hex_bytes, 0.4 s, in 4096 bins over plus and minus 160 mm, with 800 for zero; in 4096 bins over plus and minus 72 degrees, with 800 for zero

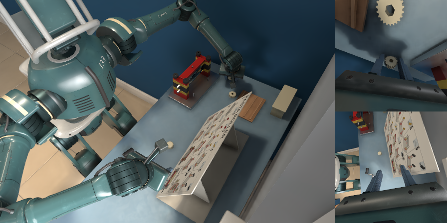R -68 672 313, 27 82 50, 84 5 -54, 50. L 253 932 895, 14 91 39, -95 2 31, 38. Base. Camera 950, -5 80 60, 100 7 0

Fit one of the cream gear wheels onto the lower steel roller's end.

8008008008008008008AD7B681180B8AD95C7E2A6A800800800
